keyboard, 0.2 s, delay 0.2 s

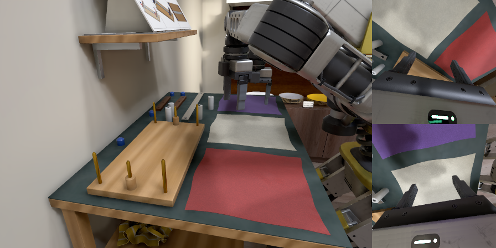R 243 264 826, 0 100 0, 97 0 -23, 88. L 133 205 646, 0 100 0, 22 0 -98, 88. Base. Camera 342, -1 39 92, 100 3 0

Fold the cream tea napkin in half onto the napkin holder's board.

R> f2 w1 x9 L> d10 f6 s3 q7 x9
